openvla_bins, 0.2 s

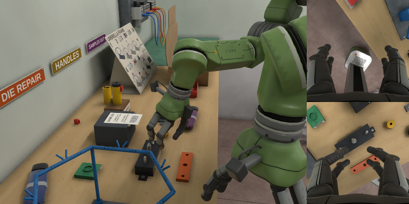R 30 97 839, -22 79 57, 67 -30 68, 44, tips 19 -30 147, 18 30 146, -18 30 146, -18 -30 147. L 149 174 450, -7 91 41, -63 -36 69, 126, tips 18 74 147, 18 -74 147, -18 -74 147, -18 74 147. Base. Camera 522, -3 -92 -40

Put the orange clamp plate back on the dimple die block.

141 129 124 115 188 143 89 128 128 128 128 128 128 128 128 128 128 128 128 128 128 128 128 128 128 255 128 128 128 128 128 128 128 128 128 128 128 128 128 128 128
